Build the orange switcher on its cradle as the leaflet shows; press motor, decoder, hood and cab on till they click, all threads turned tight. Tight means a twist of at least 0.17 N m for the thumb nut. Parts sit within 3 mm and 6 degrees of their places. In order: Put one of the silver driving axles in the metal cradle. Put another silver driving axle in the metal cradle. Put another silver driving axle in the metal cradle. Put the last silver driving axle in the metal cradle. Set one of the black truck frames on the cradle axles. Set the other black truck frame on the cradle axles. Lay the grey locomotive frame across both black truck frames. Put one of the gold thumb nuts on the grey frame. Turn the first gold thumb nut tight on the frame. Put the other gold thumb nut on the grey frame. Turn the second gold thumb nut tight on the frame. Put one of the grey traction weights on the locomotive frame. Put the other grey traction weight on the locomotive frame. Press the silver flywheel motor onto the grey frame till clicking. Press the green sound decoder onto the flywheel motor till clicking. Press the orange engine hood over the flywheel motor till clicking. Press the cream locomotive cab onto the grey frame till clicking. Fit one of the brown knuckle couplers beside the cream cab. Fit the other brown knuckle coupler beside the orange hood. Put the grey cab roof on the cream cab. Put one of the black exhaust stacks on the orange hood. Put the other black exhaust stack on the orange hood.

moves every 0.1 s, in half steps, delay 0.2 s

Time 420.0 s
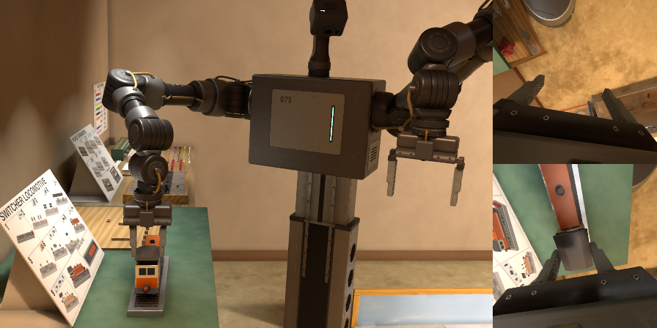C512 R451623542500600500600500509055e426529591 L596569497500600500589500454110e647474526

hold
hold
hold
R499502502
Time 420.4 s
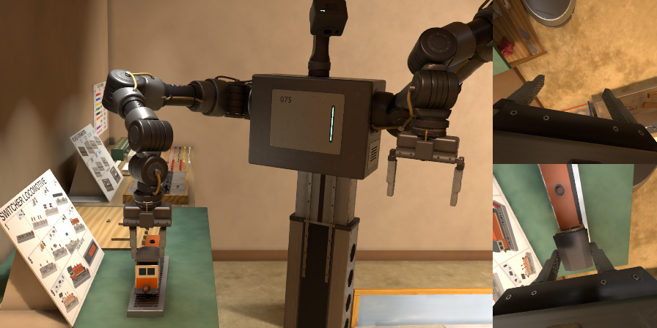C512 R451624542500600500600500509055e426529591 L596569497500600500589500454110e647474526

R499504504500502500500
R499504504
hold
R500502500
hold
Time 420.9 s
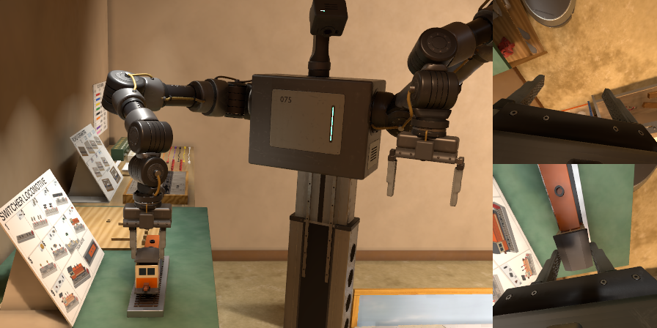C512 R451625542500600500600500509055e426530591 L596569497500600500589500454110e647474526

hold
R500500500
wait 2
R500504500500498500500
R502508500500496500500
